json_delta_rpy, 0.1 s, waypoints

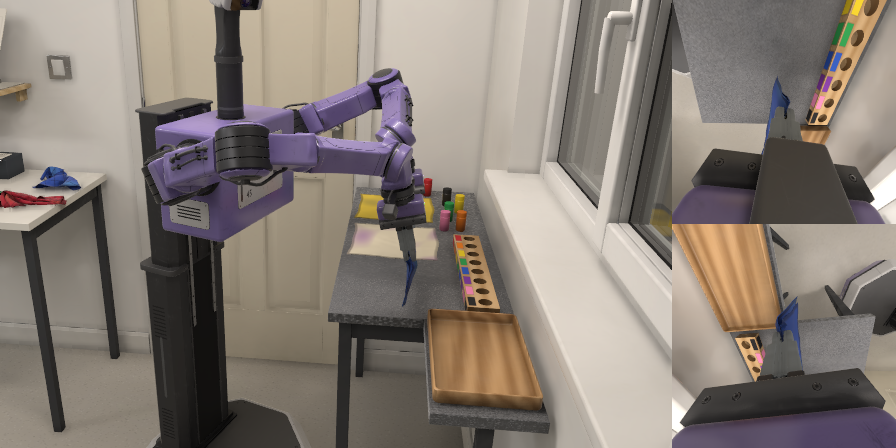R 523 -50 978, 21 8 -97, -92 -32 -23, 3. L 460 134 978, 20 7 -98, 92 32 22, 2. Base. Camera 900 -1241 1515, -39 85 -36, 90 43 2

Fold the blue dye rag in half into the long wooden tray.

{"right": {"position": {"x": 35.6, "y": -35.8, "z": 2.0}, "rotation": {"roll": 1.7, "pitch": -6.1, "yaw": -0.3}, "grip": 0.00}, "left": {"position": {"x": 34.3, "y": -37.0, "z": 0.8}, "rotation": {"roll": 2.2, "pitch": -6.4, "yaw": -0.1}, "grip": 0.00}, "base": {"forward": 0.2, "left": 0.0, "turn_left": 0.0}}
